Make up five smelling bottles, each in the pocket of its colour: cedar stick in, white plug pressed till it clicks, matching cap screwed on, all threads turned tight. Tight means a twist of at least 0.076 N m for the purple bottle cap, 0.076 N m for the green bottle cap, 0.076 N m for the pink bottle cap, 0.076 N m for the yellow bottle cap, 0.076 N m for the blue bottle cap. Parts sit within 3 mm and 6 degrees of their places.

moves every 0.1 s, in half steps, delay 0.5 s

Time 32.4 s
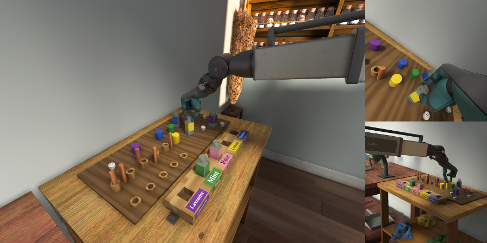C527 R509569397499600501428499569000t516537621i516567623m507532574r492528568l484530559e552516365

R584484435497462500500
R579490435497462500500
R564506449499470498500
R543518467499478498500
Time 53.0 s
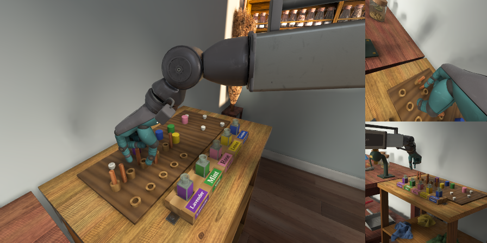C527 R470562328499600499401500515014t515524622i515571623m506535584r491531575l481532569e522510322

hold
R501500502500500500500
hold
Rt500501500i500501500
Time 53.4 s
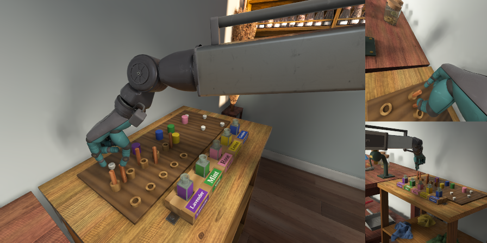C527 R457567331499600500400499495015t515524622i515571623m506536587r491531578l482532570e509515329

R500506500t500505500i500497500
R500516500t500506500i500496500
R501522502t500506500
R501522502t500505500i501495500
R501518502t500505500i501495500
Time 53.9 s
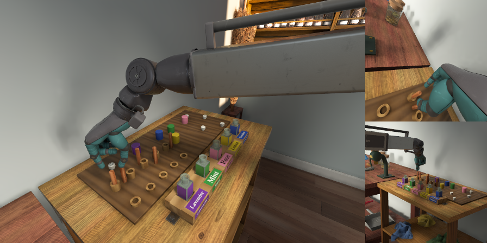C527 R457568331499600500400499494015t515524622i515571623m506536587r491531578l482532570e509515329

R501514502t500505499i501495499
R500508503t500505499i500495499
Rt500504500
R501500502i500502500
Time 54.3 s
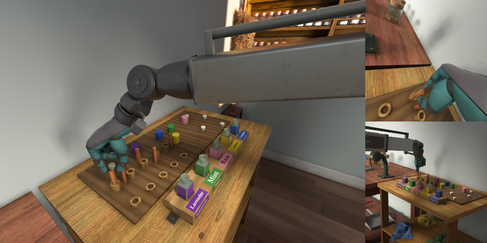C527 R457572331499600500400499494006t515531622i515566623m506536587r491531578l482532570e508519329

Rt500500499i499505501r500500499
Rt501504498i500499500m500499497r500499497l501500498
Ri500498500m500498496r500499496l501499496
Rt501504498i501496499m500498496r500499496l502499496
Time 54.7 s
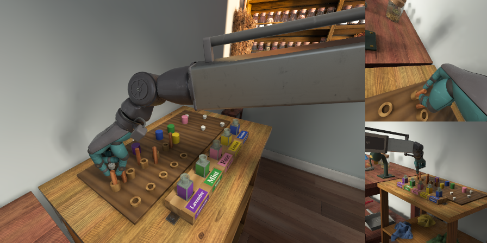C527 R457574331499600500400499494000t515536622i516561622m506536587r491531578l482532570e508520329

Rt500503499m500498496r500499496l502499496
Rt500504499i501496499m500498496r500499496l501500496
Rm500498496r500499496
Rt500504499m500499496r500499496l501500498
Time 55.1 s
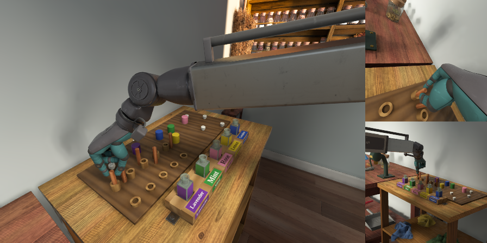C527 R457574331499600500400499494000t515538621i516563622m506536586r491531577l482532569e508520329

Rt500505499r500499496
Ri500496499m500500497l501500499
R500492503i500495499m500500497r500500497
R501478502m500500497r500500497l501500499
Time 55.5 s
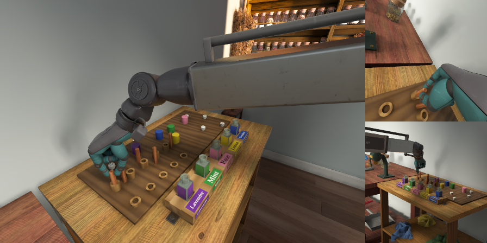C527 R457574331499600500400499494000t515538621i516562622m506533581r491530573l483531564e508520329

R510460500500494500500t501505498m500500497r500500497
R525446497500486500500i501494499r500500497l501500499
R546444492500476500500t501506498m500500498r500500497
R568454488499470498500i501493499m500499498r500500497l500500499
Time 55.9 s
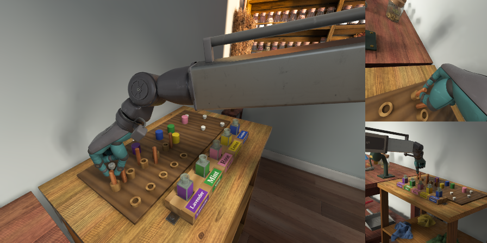C527 R457574331499600500400499494000t515539621i516563622m506533577r492529570l483531561e508520329

R579462487499466498500t501507497i501492498m500499497r500500497l500500499
R584468486499464498500t501508497i501491498r500500497l500500499
R584470486500464500500t501510496i501490497m500500498r500500497l501500499
R585472488499464498500
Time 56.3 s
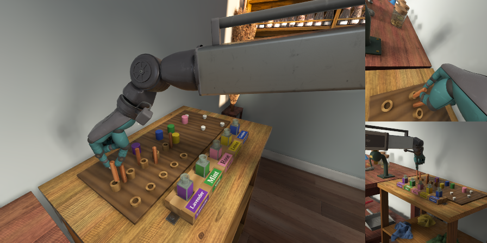C527 R460565330499600500401499487000t515539621i516563622m507533574r492529568l483531560e511514330

R585476485499464498500i501490498m500500499
R585478485497464500500r499500498
R577490487497468500500
R559506492499474498500t502511496i502489497m500500499
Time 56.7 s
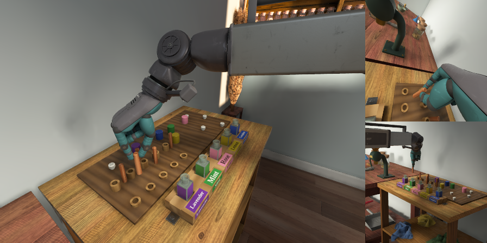C527 R477557326499600500407499463000t515539621i516562622m507532572r492529566l483531558e524506332

R535512497500484497500
R513508501
R501502502499498498500
R500500503
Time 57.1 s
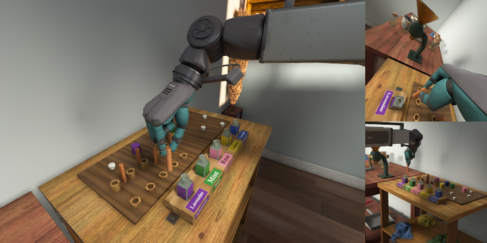C527 R497552322498600500422499438000t515540621i516561622m507532571r492528565l483531557e541501333

hold
R500504503498500501500
R500508503497500502500
R500512503496500501500
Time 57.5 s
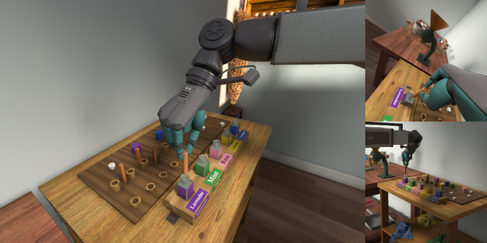C527 R502553322499600500426500432000t516540621i516562622m507533570r492528565l483531557e543502334

R500514503
R500522503
R500532503
R500536503
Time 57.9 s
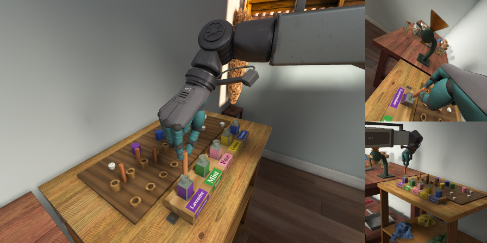C527 R502554322499600499427498432000t516540621i516562622m507533570r492528565l483531557e543503334

R501538502
R501532502
R501524502
R498516501
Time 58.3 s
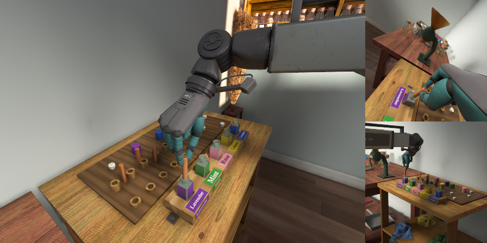C527 R502558322499600498427498432000t516540621i516562622m507533570r492528565l483531557e543506335

R498510501
R500506503
hold
hold
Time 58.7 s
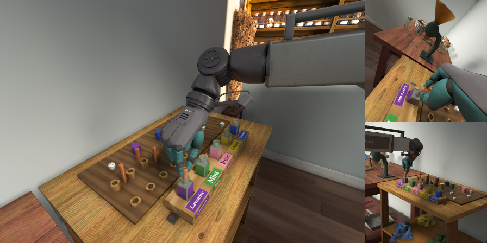C527 R502566322499600498427498432000t516540621i516562622m507533570r492528565l483531557e543513335

Rt500509497
Rt500504499i500495499r500500499l501500500
R501502502500498500500t500499500i500501500r500500499l501500500
Rr499500500l500500501
Rt500499500r499500500l500500501
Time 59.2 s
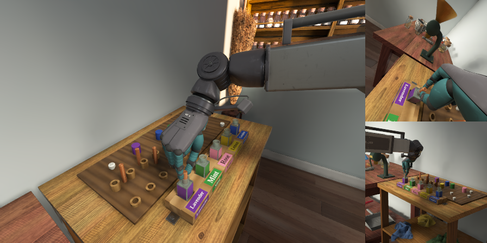C527 R502567322499600498427498432000t516541621i516562622m507533570r492528565l483531557e543514335

Rt500498500i501500500r499500500
Rt500497500i500501500r500500499l501500500
Rt501492500i500506500m500500502r500500501l501500501
R495488504500502500500t500484501i499510500m500501508r500501505l501499505
R489466505500508500500t500481501m500501506l500501509
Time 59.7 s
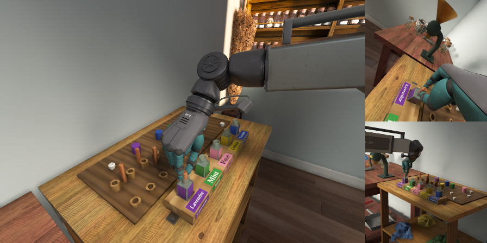C527 R502567322499600498427498432000t516540621i516565622m507532570r492528565l483531557e543514335

R468462513500516500500t499489501i499504500m500502510r500501504l500501506
R440476523500526500500t499497501m500502506r500502506l500501504
R421492530502532499500t500502501i500499501m500502506l500502506
R415500532502534499500i500498500r499502504l500501506
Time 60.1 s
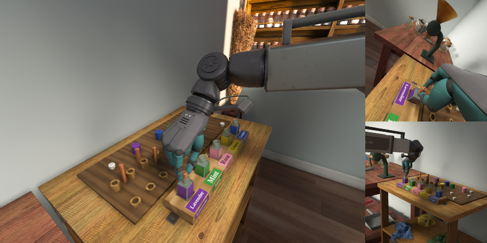C527 R502567322499600498427498432000t516536620i516568622m507532571r492528566l483530557e542514335

R415506532501534502500t500501500i500497500m500501503r500501503l500501505
R417508532501532502500m499501503r500500502l500501502
R419510531500532500500l500501502
R419514531502534499500m500501502
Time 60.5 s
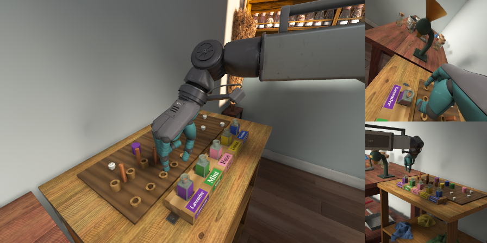C527 R493561325499600498418498443017t515522622i515574623m507534581r492530573l482531565e535509336

R433522526503530500500m500500502
R451528518501522502500
R475524510501512502500m500500501
R492512506
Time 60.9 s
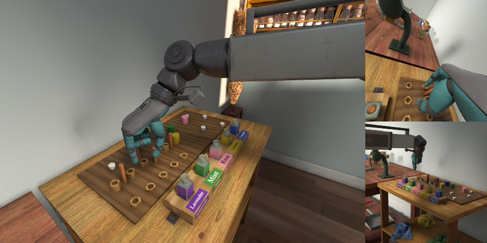C527 R474562332499600499406499465015t515524622i515572623m506536585r492531578l482532570e520510337

R500502503501502502500
hold
R501500502i500502500
R501506502t500504500i500498500
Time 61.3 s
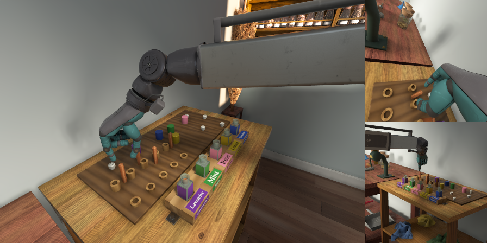C527 R462566336500600499402500482015t515524622i515571623m506536587r492531578l481532571e512514337

R501516502t500505500
R501522502
R501522502500502500500t500504500i500497500
R500518503t500504500i500497500
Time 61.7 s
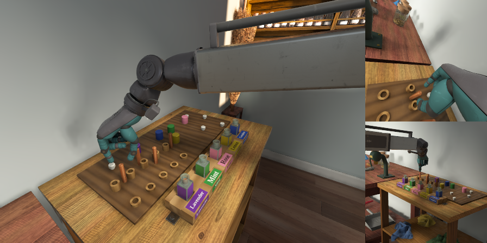C527 R461568337499600500401499485015t515524622i515571623m506536587r492531578l481532571e511515337

R500514503t500504500i500497500
R501508502t500504500i500496500
Rt499504500i500495499
R501500502t499504500i500495499
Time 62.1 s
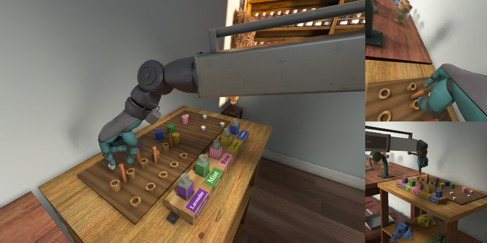C527 R461572337499600500401499485010t515528622i515569623m506536587r492531578l481532571e512519336

Rt499504500
Rt500504500i500501500
Rt500504500
Rt501501499i500504501
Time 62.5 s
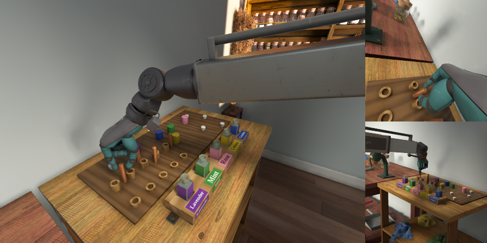C527 R461574337499600500401499486003t516533622i516565623m506536587r492531578l481532571e512520336

Rt501505498i500499500m500499498r500499498l501500498
Rt501507497i501495499m500498496r500499496l502499496
Rt501508497i501493499m500498496r500499496
Rm500498496r500499496l502499496
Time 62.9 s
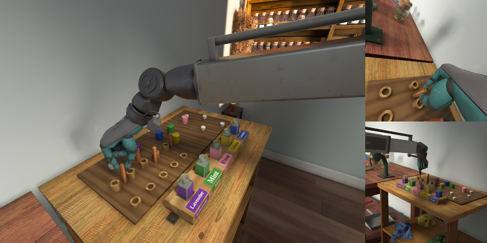C527 R461574337499600500401499486000t515537622i516563622m506536587r492531578l481532571e512520336

Rm500498496r500499496l501499496
Rt501509497i501492498m500498496r500499496l501499496
R501490502500496500500t501510497i501492498m500498496r500499496l501499496
R504476502500492500500i501491498m500499496r500499496l501500496
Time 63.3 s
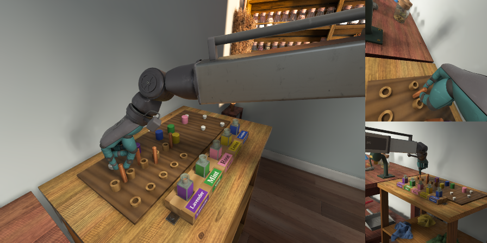C527 R461574337499600500401499486000t516540621i516563622m506535585r492530576l482532568e512520336

R524460502498484501500m501499496r500499496
R550448504498472501500t500510496m501499496r500499496l500500498
R570448504499464498500t500511496i501489498m501499496r500499496l500500498
R581456506499462498500m500499496r500500496
